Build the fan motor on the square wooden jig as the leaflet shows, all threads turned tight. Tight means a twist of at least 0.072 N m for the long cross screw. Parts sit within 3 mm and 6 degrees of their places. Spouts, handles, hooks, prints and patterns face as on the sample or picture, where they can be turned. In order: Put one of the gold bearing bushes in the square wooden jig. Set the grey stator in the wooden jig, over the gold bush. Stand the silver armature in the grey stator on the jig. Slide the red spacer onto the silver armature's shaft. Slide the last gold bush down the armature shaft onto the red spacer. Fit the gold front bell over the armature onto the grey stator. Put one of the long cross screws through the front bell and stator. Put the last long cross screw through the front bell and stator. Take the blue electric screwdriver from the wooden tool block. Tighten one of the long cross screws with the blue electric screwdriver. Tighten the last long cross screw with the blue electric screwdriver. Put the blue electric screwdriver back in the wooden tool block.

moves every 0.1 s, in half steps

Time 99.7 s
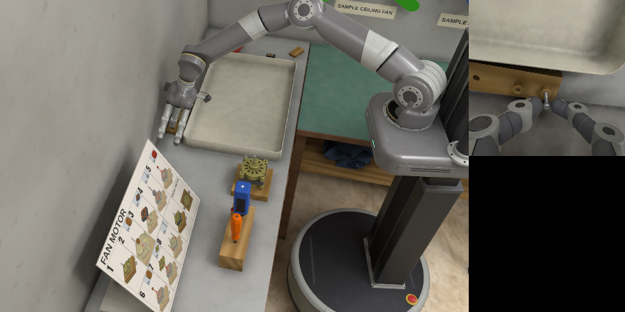C548 R454801564471596497493495400008t500483676i530624657m500514678r470625657e561686563

Rt500505500m500494500
Rt500502499i500499501m500496498r500499501
Ri500494505m500495497r500496503
Ri500493506r500495505
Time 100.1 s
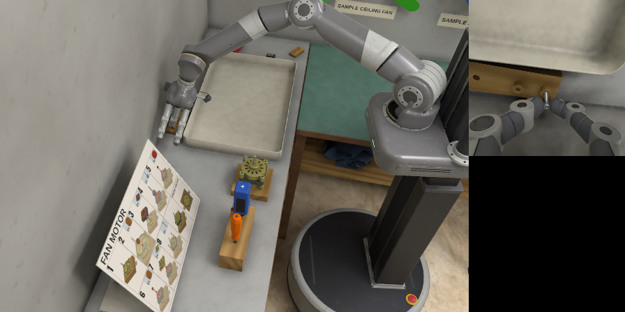C548 R454801564471596497493495400005t500484676i530623658m500513679r470623658e561686563

Ri500492506r500495504
Rt500503499i500493506r500493505
Ri500493505m500497499r500494505
Rr500493505
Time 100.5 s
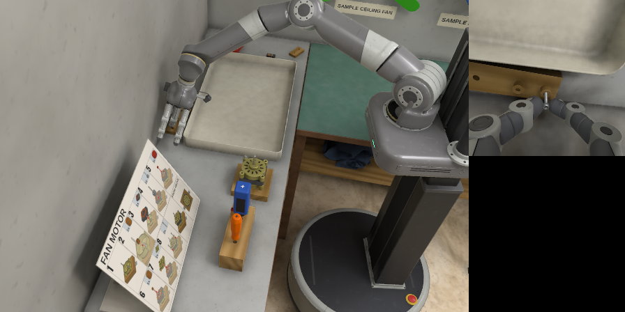C548 R454801564471596497493495400005t500483676i530614666m500512678r470616664e561686563

R500498500
R500486500r500498501
R500474500r500499501
R500466500
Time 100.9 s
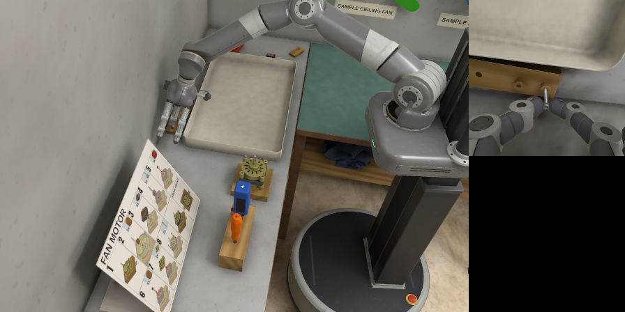C548 R454798564471596497493495400005t500484676i530611667m500513678r470612667e561684563

R501466498
R508462492501502502500e514472506
R516456483499504502500i500499500r500501499e522456504
R536454467500512506500e528426490
